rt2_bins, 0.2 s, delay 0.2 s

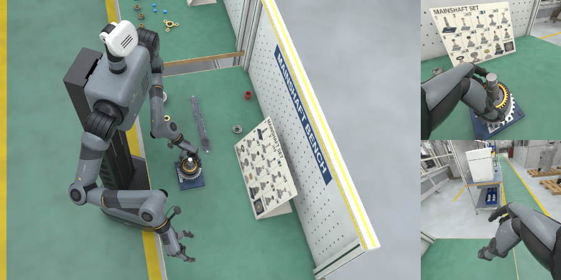R 514 -502 403, 62 25 -74, 29 -95 -8, 48, tips 17 2 124, 28 90 125, 6 44 75, -13 40 66. L 363 -43 115, 16 -50 -85, -91 -40 6, 57, tips 17 3 124, 28 -97 126, 6 -44 70, -13 -40 63. Base. Camera 612 -867 1922, -9 48 -87, 95 30 6

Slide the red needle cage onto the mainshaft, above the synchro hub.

0 128 128 128 128 128 128 127 128 128 128 128 128 128 128 128 128 128 128 128 127 131 140 128 128 128 106 128 128 128 128 128 128 128 128 129 128 128 128 128 128 128
